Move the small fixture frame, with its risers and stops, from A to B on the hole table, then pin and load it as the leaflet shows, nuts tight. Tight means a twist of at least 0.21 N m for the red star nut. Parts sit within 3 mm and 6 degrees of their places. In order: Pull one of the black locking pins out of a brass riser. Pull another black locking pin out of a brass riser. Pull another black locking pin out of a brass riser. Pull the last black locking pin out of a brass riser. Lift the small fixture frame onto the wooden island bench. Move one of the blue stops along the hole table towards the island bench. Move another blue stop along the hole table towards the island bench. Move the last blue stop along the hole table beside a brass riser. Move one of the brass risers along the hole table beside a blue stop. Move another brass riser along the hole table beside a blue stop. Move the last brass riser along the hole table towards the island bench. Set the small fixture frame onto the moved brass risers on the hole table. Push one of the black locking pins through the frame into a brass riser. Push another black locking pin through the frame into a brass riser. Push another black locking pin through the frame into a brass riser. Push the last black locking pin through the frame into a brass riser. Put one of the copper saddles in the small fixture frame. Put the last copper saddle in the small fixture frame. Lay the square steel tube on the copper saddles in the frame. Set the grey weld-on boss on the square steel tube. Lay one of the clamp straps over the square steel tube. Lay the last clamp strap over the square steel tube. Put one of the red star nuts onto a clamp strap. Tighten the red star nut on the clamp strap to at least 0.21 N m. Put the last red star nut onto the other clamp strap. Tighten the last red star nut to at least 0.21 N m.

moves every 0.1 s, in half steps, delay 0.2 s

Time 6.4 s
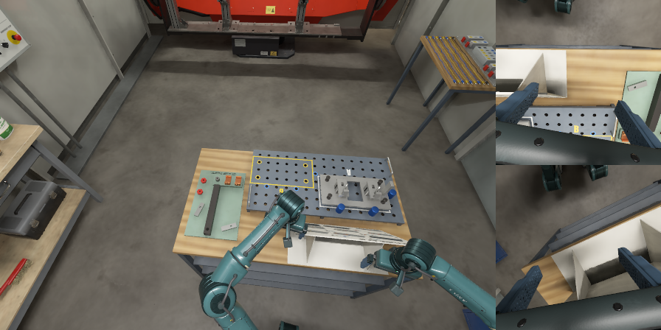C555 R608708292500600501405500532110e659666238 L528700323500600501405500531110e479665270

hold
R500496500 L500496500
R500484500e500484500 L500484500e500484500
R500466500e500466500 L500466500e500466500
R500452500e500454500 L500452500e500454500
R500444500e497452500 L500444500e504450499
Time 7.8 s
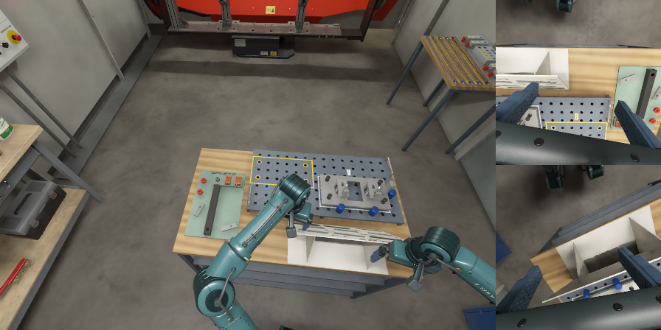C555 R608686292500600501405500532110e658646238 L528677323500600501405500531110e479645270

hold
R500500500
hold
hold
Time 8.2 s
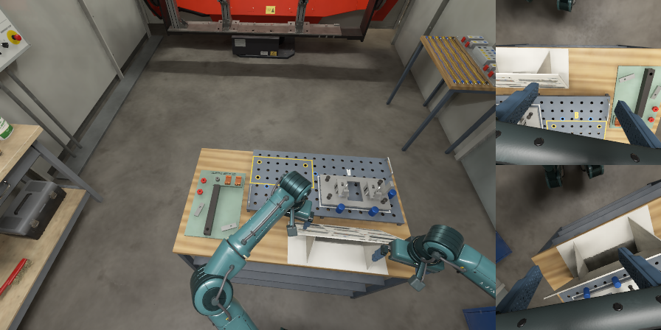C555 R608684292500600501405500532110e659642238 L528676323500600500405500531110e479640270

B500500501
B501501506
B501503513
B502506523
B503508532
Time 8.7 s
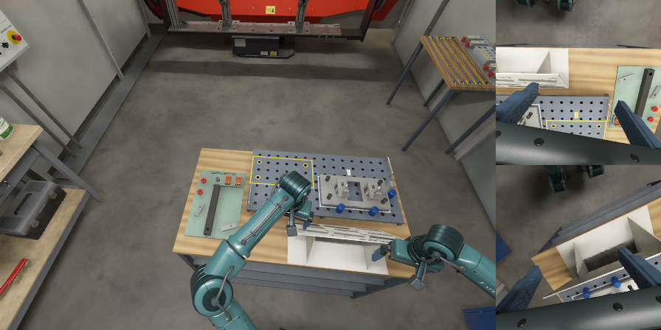C555 R608684292500600501405500531110e658642239 L527675323500600501405500531110e478640269

B504510540
B505511547
B505513555
B506515563
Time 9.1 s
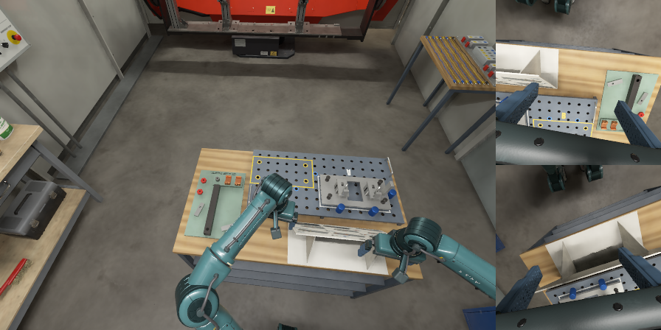C555 R597684298500600501403500523110e652642248 L514675321500600501403500523110e470640264

B506516568
B506517572
B506518578
B507519581
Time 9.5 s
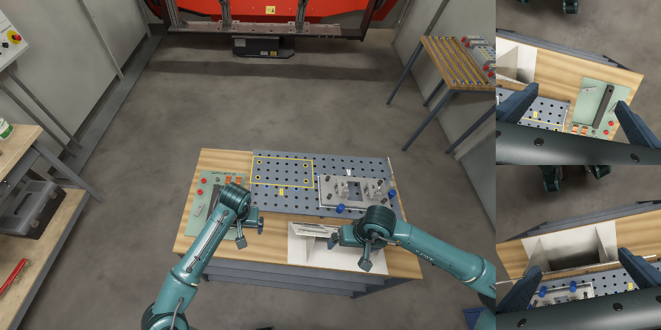C555 R573684305500600501400500505110e636642267 L488675314500600501400500505110e454640250

B508520583
B508520584
B507520585
B507521586
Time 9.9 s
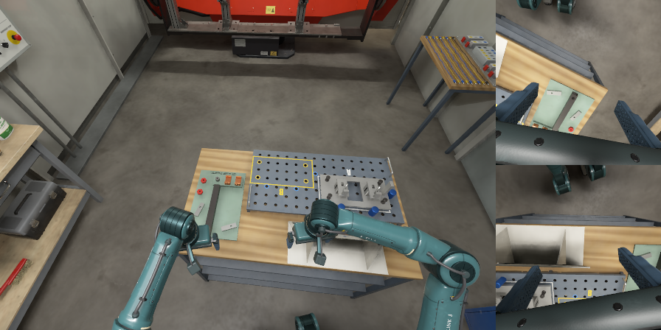C555 R541684309500600501402500482110e611642286 L456675298500600501402500482110e438640227

B507521585
B507520582
B507518578
B506517573
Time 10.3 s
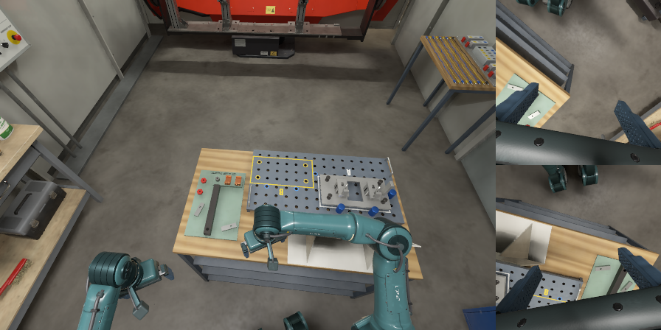C555 R507684305499600501409500458110e580642299 L426675272500600501409500458110e427640200

B506516569
B506515564
B506514557
B505512550
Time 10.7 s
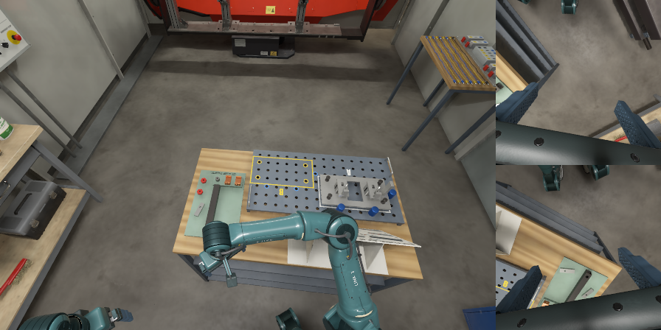C555 R478684294499600501420500440110e551642304 L407675245500600501420500439110e423640174

B504510543
B503508535
B502506526
B502504517
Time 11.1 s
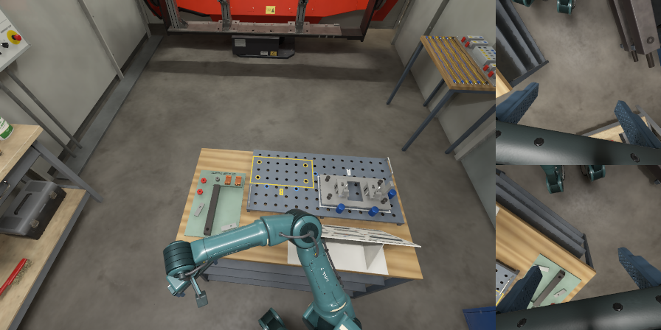C555 R460684283499600501430500428110e530642304 L397675224500600501430500428110e424640156

B501502508
B503502502
B508505501
B516509502
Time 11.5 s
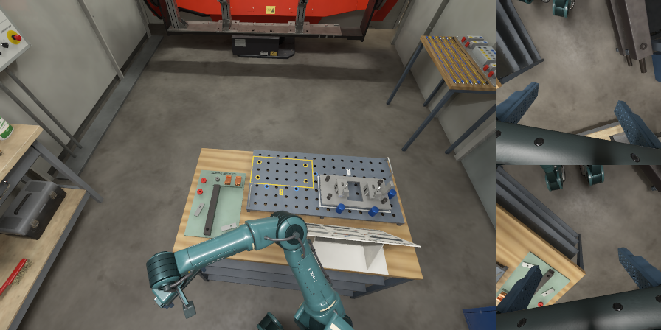C555 R454684278499600501434500425110e523642304 L394675216500600501435500424110e424640150

B524513503
B532518504
B538522505
B543525506
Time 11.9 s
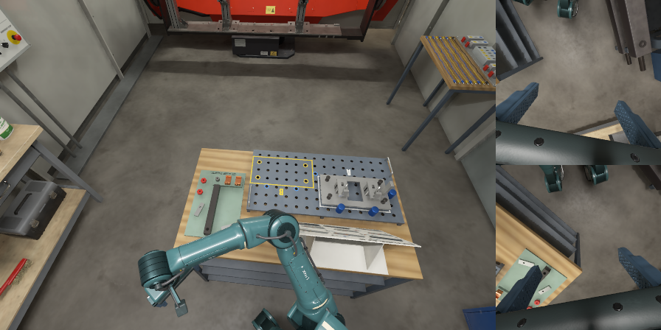C555 R447684279499600500435500424110e516642305 L388675216499600501435500424110e418640151

B548528507
B553530508
B558533508
B560535508
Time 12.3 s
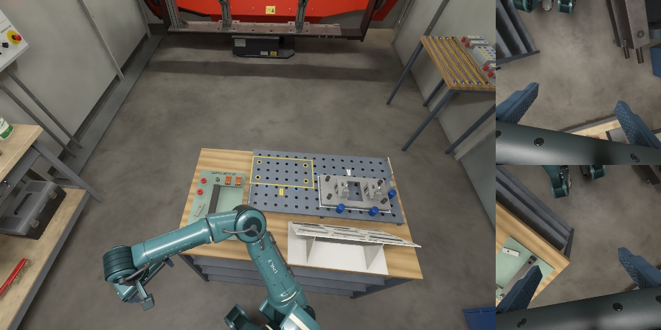C555 R426684281499600500436500423110e495642309 L368675218500600501436500423110e399640153

B562536509
B564537509
B564537509
B564537509
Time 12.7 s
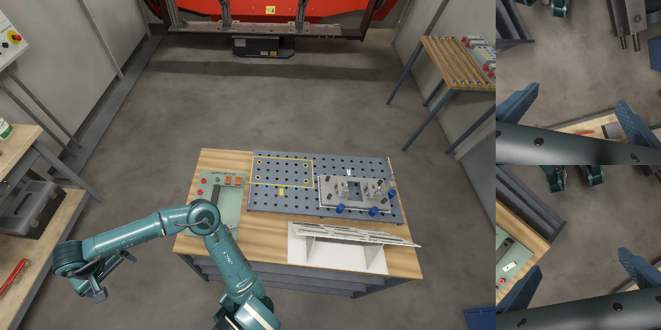C555 R396684284499600500438500422110e464642313 L339675219500600501438500422110e372640155

B561535509
B559534508
B557533507
B552531507
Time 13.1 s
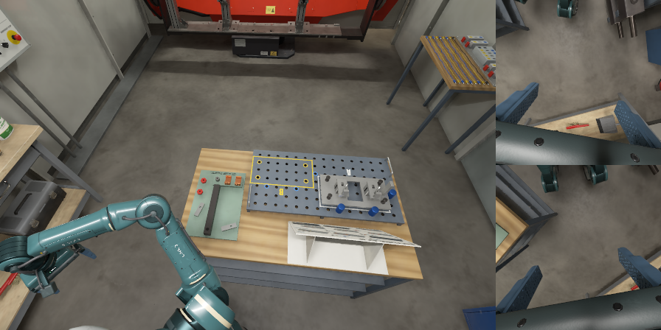C555 R364684287499600500440500420110e431642317 L309675220500600501440500420110e344640157

B547527507
B541524506
B536520505
B530517504
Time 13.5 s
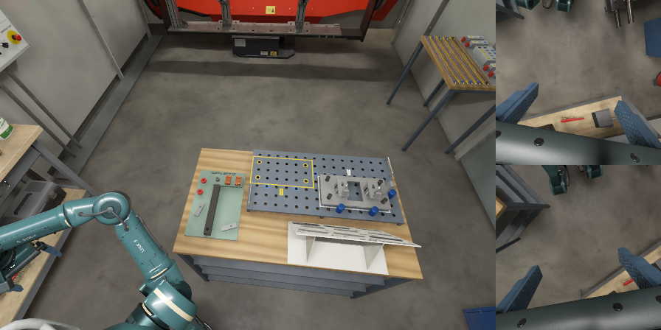C555 R336684288499600500442500419110e403642320 L283676220500600501442500419110e319640158

B522513503
B515509502
B507504501
B503501498
